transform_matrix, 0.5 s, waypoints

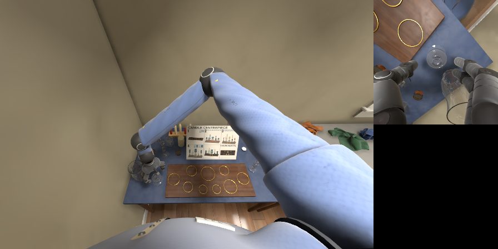R 466 208 135, -1 0 -100, -62 78 0, 85, tips 0 -54 177, 15 53 178, -15 53 178. Base. Camera 137 -2 984, 68 -1 -74, -1 -100 0
matrix: -0.784 -0.621 -0.006 0.466 -0.621 0.784 0.000 0.208 0.004 0.004 -1.000 0.135; gripper: 0.085; thumb: 0.000 -0.054 0.177; index: 0.015 0.053 0.178; middle: -0.015 0.053 0.178
base: 0.000 0.000 0.000

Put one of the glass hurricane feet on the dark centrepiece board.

matrix: -0.784 -0.620 -0.002 0.464 -0.620 0.784 0.004 0.209 -0.001 0.005 -1.000 0.127; gripper: 0.086; thumb: 0.000 -0.055 0.177; index: 0.015 0.054 0.178; middle: -0.015 0.054 0.178
